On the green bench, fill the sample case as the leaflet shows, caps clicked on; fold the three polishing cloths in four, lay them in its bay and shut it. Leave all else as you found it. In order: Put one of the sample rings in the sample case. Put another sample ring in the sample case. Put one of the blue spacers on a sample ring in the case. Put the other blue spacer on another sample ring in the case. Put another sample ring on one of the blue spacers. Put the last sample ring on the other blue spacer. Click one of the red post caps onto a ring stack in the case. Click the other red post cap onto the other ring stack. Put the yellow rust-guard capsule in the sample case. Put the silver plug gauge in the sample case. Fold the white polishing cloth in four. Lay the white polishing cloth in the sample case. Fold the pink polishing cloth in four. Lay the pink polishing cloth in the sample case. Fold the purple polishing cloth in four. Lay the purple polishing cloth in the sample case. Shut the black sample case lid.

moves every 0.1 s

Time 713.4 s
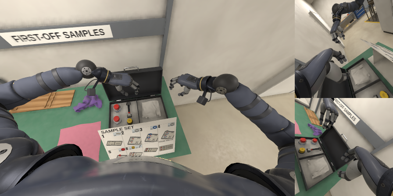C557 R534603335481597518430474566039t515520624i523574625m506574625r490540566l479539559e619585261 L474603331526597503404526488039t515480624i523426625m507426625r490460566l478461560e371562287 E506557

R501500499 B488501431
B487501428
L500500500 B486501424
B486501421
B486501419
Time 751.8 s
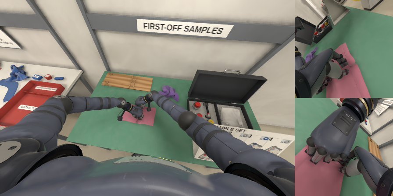C557 R480687353499600501402498518004t515533625i525551626m507552626r490540566l478539559e542604292 L477688329501600500401501515007t514467625i524444626m507446626r490460566l479461559e401590303 E506557

Rt500509497i499496498m499496498 Lt501499499i500505500m500507499
Rt501520494i497492497m499492496r500500498l501501498 Li500506499m499501499
Rt503530489i496488495m498488493r500500497 L498504499i500505500
Rt503532487i496486494m498487492l501500497 Li500505499
Rm498486492r500500497l501500497 Lt501493499i499502499m500504499
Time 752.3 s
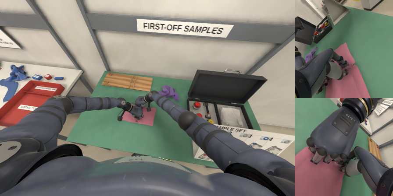C557 R480687352498600501402498518000t515535625i525549625m507551625r490540564l479540557e542604292 L477688328501600500401501515004t514468624i524450625m506448625r490460566l479461559e401590303 E506557

Rr500500497 L498505499t502483495i497506497m500510496r500499498l500499498
Rt503531486m497486492l500500498 Lt504473490i496510495m499514493r500500497l501500497
Rr500500497l500500498 Lt504471488i496513494m498514492l501499497
Rl500500498 Lr500500497l501499497
Ri492487494m498486492r500501497l500501498 Lr500500497
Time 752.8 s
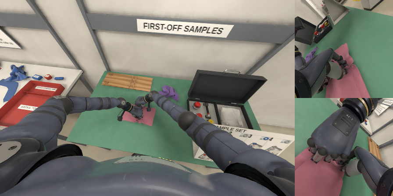C557 R480688352498600501402498518000t515536625i527548625m507550625r490540559l479540553e542604292 L477688329501600501401501515000t514465624i522450625m507450625r490460562l479460555e401590303 E506557

Rt504531486l500501498 Li498514494m498513493l500500498
Rr500501498 Lt504472488m497514493r500500497l500500498
Rr500501498l500501499 Ll500500498
Rl500501499 Li494511495r500499497l500499498
Rr500501499 Lt504471488l500499498
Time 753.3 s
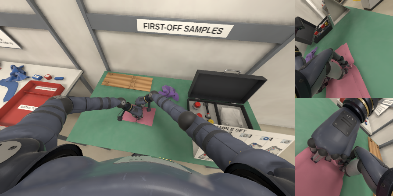C557 R479688352498600501402498518000t515536625i527548625m505550625r490542556l478541551e542604292 L477688329502600501401501515000t514465624i525452625m508451625r490459558l479459552e401590303 E506557

Rr499501499 Li494511495m497514492r500499498
R502505501r499502499 Li496513494l500499499
Lm497514492r500499499
hold
R503504501 Li500515493r500499499
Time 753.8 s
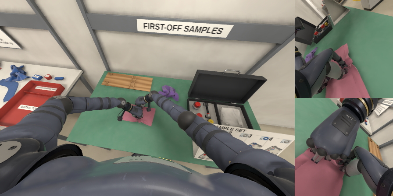C557 R479688352498600501402498518000t515536625i527548625m505549625r490543556l478542551e541604292 L477688329502600501401501515000t512465624i518450625m506451625r490458557l478458551e401590303 E506557

Lr499499499
hold
L498504499i497513494
Lr500499500
hold
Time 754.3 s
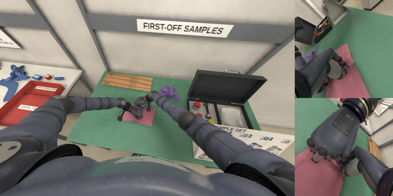C557 R479687352498600501402498518000t515536625i527548625m505549625r490543556l478542551e542604292 L477688329501600501401501515000t511465624i518451625m507451625r490457556l478458551e401590303 E506557

hold
L498505499
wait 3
R502496501 L498497499
R503488501e519500503 L498489499
R502479501e527495508 L499480500
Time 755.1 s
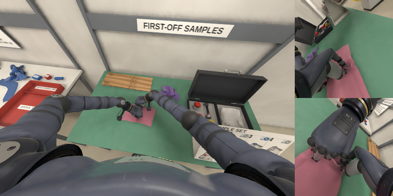C557 R480684352499600500402499518000t515537624i527548625m505549625r490543556l478542551e546604291 L477685328501600500401501515000t511466624i518451625m507451625r490457556l478458551e400588302 E506557

R502472500500501500500e528493509 L500472499499500500500
R501466500e526493507 L500466499
R501463500 L500463498
R502462501500500501500 L500462499499500499500
R504462501500500502500 L501462500499500497500
